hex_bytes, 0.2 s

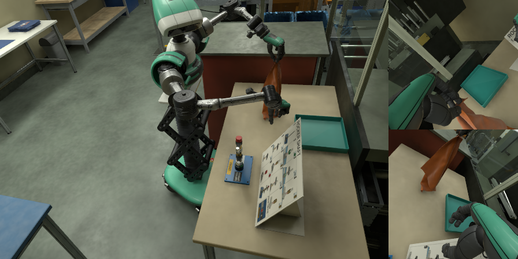R 274 821 958, 0 100 0, 63 0 78, 44, tips 15 17 124, 24 77 125, 6 77 125, -10 40 66, -21 40 59. L 352 711 1297, 16 98 -12, -81 19 55, 0, tips 15 -35 124, 25 -50 125, 6 -50 126, -10 -43 56, -22 -42 51. Base. Camera 1922, -8 66 75, 99 12 0

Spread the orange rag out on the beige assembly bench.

8CB9D38F480580173E8A180080080080080080080080080080080080080080080065389399D7A67FC7E9FFF800800800800800800800800800800800800800800800800800800
